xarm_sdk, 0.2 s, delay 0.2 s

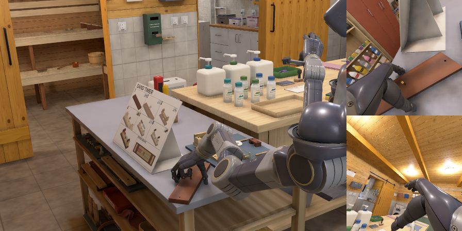R 347 -735 1208, 47 -84 -28, -14 -38 91, 96, tips 15 -12 123, 21 106 124, 4 106 125, -13 107 122, -28 104 102. L 592 -197 815, 3 -13 -99, -98 -19 -1, 92, tips 15 5 124, 23 -102 126, 7 -102 125, -10 -41 61, -22 -40 55. Base. Camera -52 979 1494, 49 -82 -31, -86 -50 -5
right.set_servo_cartesian([346.8, -734.6, 1207.6, 106.9, -17.3, 23.9])
right.set_gripper_position(850)
right.move_thumb(15.0, -12.0, 123.1)
right.move_index(21.1, 105.7, 124.2)
right.move_middle(4.0, 106.3, 125.3)
right.move_ring(-12.5, 106.7, 121.6)
right.move_little(-28.1, 104.4, 102.2)
left.set_servo_cartesian([592.5, -196.5, 815.5, -179.6, -7.8, -79.1])
left.set_gripper_position(816)
left.move_thumb(15.0, 5.4, 124.3)
left.move_index(23.5, -102.0, 125.6)
left.move_middle(6.6, -101.5, 125.1)
left.move_ring(-10.2, -41.4, 60.5)
left.move_little(-21.9, -40.2, 55.0)
base.move(0.0, 0.0, 0.0)

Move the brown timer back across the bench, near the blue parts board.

right.set_servo_cartesian([346.9, -734.6, 1207.6, 106.8, -17.3, 23.9])
left.set_servo_cartesian([592.6, -195.8, 817.4, -179.8, -7.8, -79.1])
left.set_gripper_position(800)
left.move_thumb(15.1, 5.3, 124.4)
left.move_index(23.7, -98.2, 125.5)
left.move_middle(6.4, -103.4, 125.2)
left.move_ring(-10.2, -40.4, 65.5)
left.move_little(-22.0, -40.2, 58.0)
